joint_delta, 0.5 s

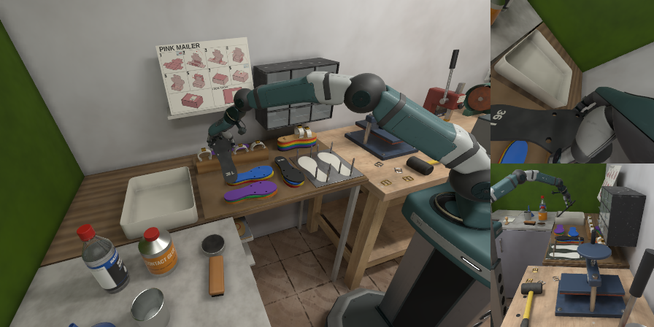R joints 47 52 52 35 -30, 584 -564 1140, -13 -30 -95, 92 -40 0, 53, tips 15 0 125, 15 93 126, 6 45 64. Torso joints 731. Base. Camera 715 269 1581, -22 -81 -54, -95 30 -6

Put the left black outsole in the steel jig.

R499500499501501485t501525500i501476500m500500500 B341500498
